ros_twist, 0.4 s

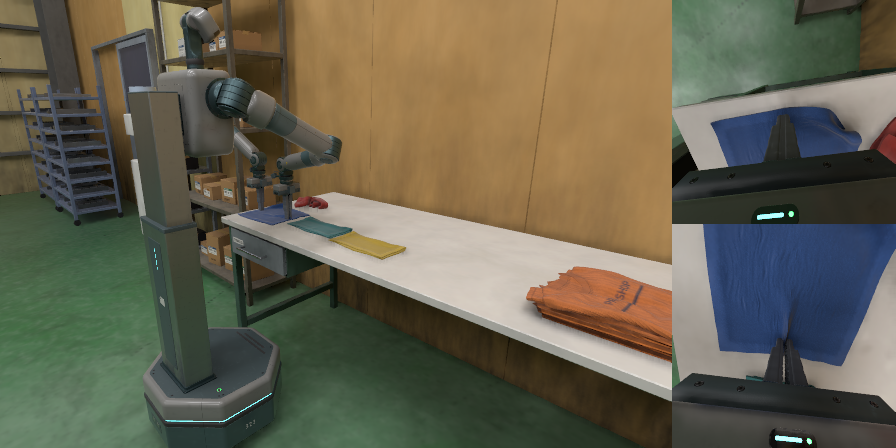R 475 48 816, 0 0 -100, 100 1 0, 5. L 470 279 816, -1 0 -100, 100 1 -1, 0. Base. Camera -644 -1474 1356, 66 69 -30, 72 -69 -1

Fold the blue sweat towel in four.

right_twist: {linear: {x: 0.000, y: 0.000, z: 0.010}, angular: {x: 0.00, y: 0.00, z: 0.00}}
right_gripper: {position: 0.000}
left_twist: {linear: {x: 0.000, y: 0.002, z: 0.012}, angular: {x: 0.00, y: 0.00, z: 0.00}}
left_gripper: {position: 0.003}
cmd_vel: {linear: {x: 0.000, y: 0.000}, angular: {z: 0.000}}
